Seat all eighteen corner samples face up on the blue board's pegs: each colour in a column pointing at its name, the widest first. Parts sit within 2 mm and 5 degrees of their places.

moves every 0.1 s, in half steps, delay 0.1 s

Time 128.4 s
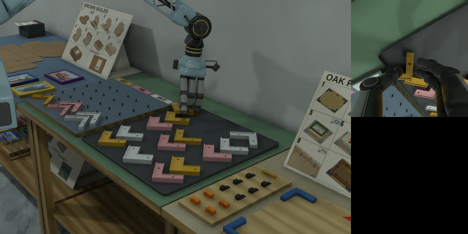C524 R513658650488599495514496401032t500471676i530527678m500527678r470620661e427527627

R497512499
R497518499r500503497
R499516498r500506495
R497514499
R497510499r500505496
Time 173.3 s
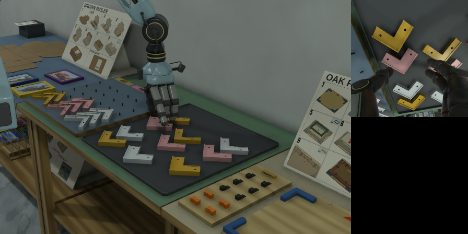C524 R488653617502600497539497408083t500446676i530552678m500552678r470625657e411496616

R521510423500548500500
R524510414500554500500
R523508418500550500500e532512493
R519508428500542500500
R513508451498530501500
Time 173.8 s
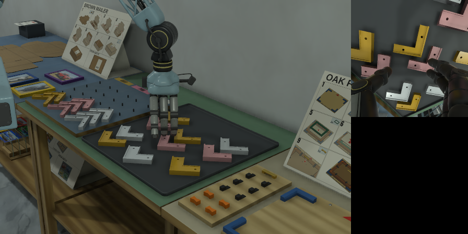C524 R493655599500600497501497400089t500443676i530555678m500555678r470625657e419498614

R508506468498520501500
R504502485500510500500
R501500493
R499500498500500500500
R500500500
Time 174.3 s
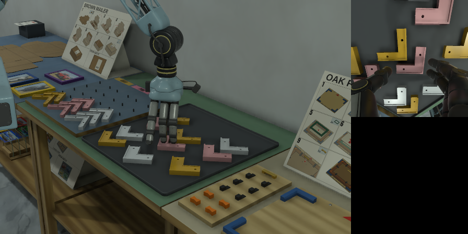C524 R495656591500600497484497401089t500443676i530555678m500555678r470625657e423499613

hold
hold
hold
hold
R498514496500502500500
R498526494500506500500
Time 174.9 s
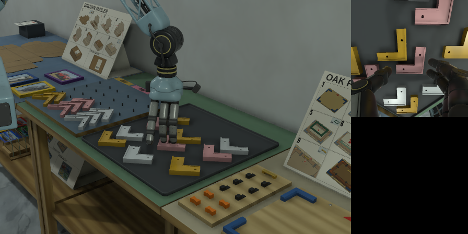C524 R495656591500600497485497401089t500443676i530555678m500555678r470625657e422499613

R499532494
R499526498
R499520498
R500516500
R500512500
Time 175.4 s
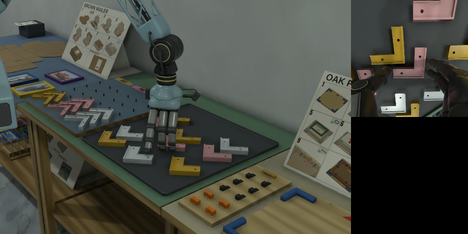C524 R495663590500600497482497402089t500443676i530555678m500555678r470625657e426503614

R500508500
hold
hold
Rt500504500i500497500m500497500
Rt500503500i500498500m500498500r500499501
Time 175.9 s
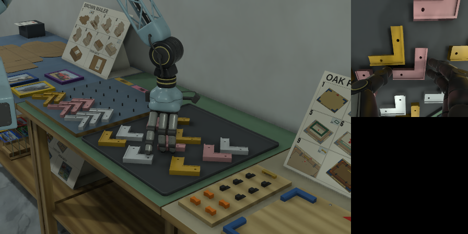C524 R495664590500600498482498402089t500443676i530555678m500555678r470625657e427503613

Rt500506500i500496500m500496500r500496504
Rt500511500i500493500m500493500r500493506
Rt500512500i500492500m500492500r500493506
Rt500512500i500493500m500492500r500492506
Rt500510500i500495500m500494500r500492506
Rt500508500i500497500m500496500r500492506
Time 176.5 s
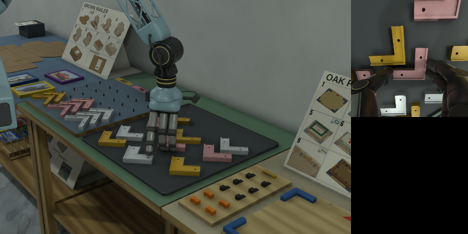C524 R495664590500600498482498402081t500446676i530549678m500550678r470617664e427503613

Rt500506500i500498500m500497500r500492505
R499500498t500505500i500499500m500498500
R499492498t500504500r500499501
R499480498t500502500i500501500m500499500r500504497
R496468506498494501500i500500499r500507495e474484505
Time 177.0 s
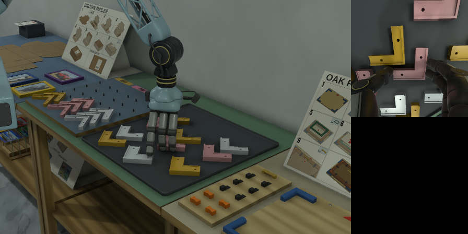C524 R495664590500600498482498402081t500447676i530550678m500551678r470607670e427503613

R489462516500484500500t500503500i500499500m500497500r500507495e467476504
R476462534500466500500t500505500i500497500m500496500r500504497e458468499
R462464553500444500500i500496500r500498501
R447472573498420501500r500495503
R435478591500402500500t500504500i500497500r500496503
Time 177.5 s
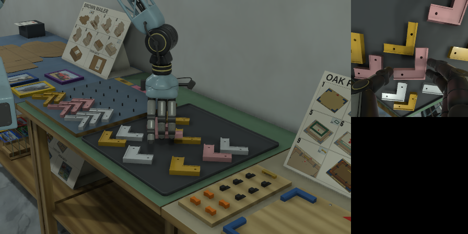C524 R490655596500600497505497400081t500447676i530550678m500552678r470613666e418496612

R426486602500392500500i500498500m500497500
R423492605500388500500t500503500r500501500
R422498608500386500500r500502499e462478497
R423500610500386500500r500502498
R423500610500384500500r500502499
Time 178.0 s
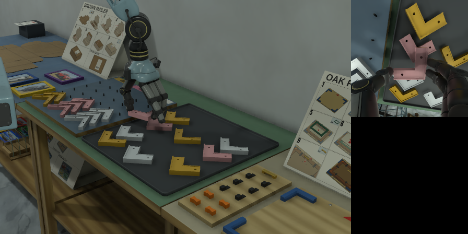C524 R473652622503600498583496445082t500447676i530550678m500552678r470611668e407487610

R422502608503384501500
R422502608503384501500
R422502608501386502500r500502498
R422504608500386500500
R425506604502388499500e494514516
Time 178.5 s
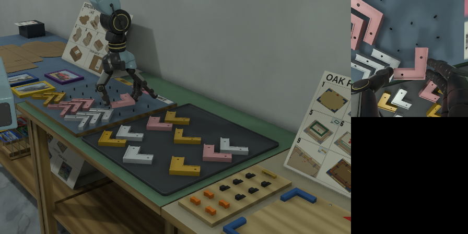C524 R453652649503600501590497543082t500447676i530550678m500552678r470614666e402486610

R433504597503398501500r500498501
R441502585501412502500
R454502566501430502500
R469502544503452501500
R482500523503474501500
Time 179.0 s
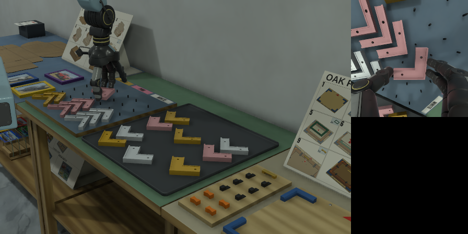C524 R437653672501600503527497596082t500447676i530550678m500552678r470613666e401489614

R493500509
R501500502500498500500
R502500499
hold
R499500498
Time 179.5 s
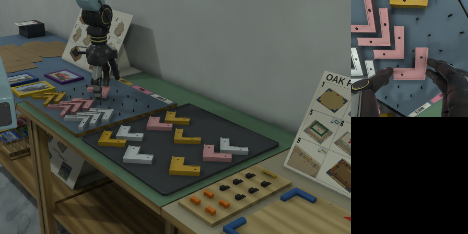C524 R435654676501600503515497599082t500447676i530550678m500552678r470613666e402490615

hold
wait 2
R493506490499500498500
R488512481497500497500
R485516480
R489514485497500499500
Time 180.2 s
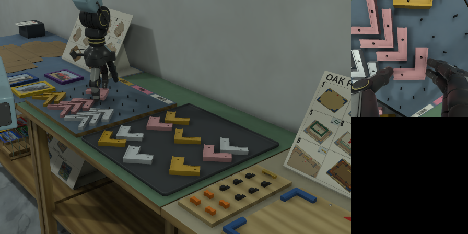C524 R433655673502600502515498599082t500447676i530550678m500552678r470613666e401490615

R495514489
R498512494
R497512499
R500512500
R500512500
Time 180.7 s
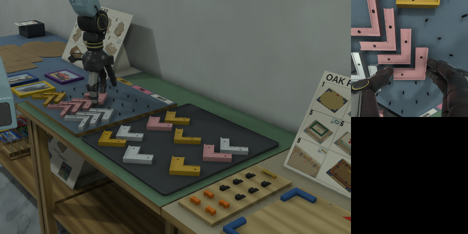C524 R432659672502600501515499599082t500447676i530550678m500552678r470613666e400492617

R500512500
R500508500
R500504500
hold
hold
hold
